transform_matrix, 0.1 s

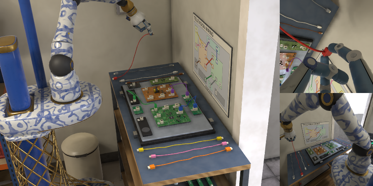R 566 357 267, 55 0 -83, 83 -2 55, 23, tips 0 29 102, 15 4 150, -14 4 149. Base. Camera 116 -1710 1053, 15 86 -49, 98 -21 -6
matrix: 0.015 0.835 0.551 0.566 1.000 -0.016 -0.002 0.357 0.007 0.551 -0.835 0.267; gripper: 0.023; thumb: 0.000 0.029 0.102; index: 0.015 0.004 0.150; middle: -0.014 0.004 0.149
base: 0.000 0.000 0.000

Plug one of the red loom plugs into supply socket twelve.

matrix: 0.058 0.864 0.500 0.539 0.998 -0.051 -0.028 0.355 0.001 0.501 -0.865 0.311; gripper: 0.009; thumb: 0.000 0.028 0.103; index: 0.002 0.002 0.144; middle: -0.001 0.002 0.144
